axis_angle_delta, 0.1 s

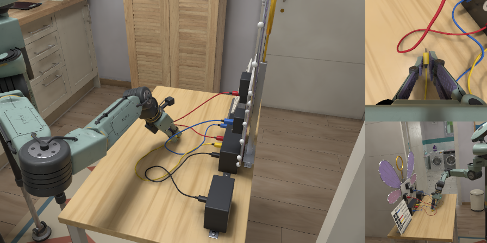R 572 334 27, 19 55 -82, 95 -33 0, 13. Base. Camera 1003 -451 675, -37 74 -55, 89 45 1

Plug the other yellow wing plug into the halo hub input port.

position: -0.2 -0.3 0.6; rotation: 0.12 0.99 0.08 0.3; gripper: 0.0
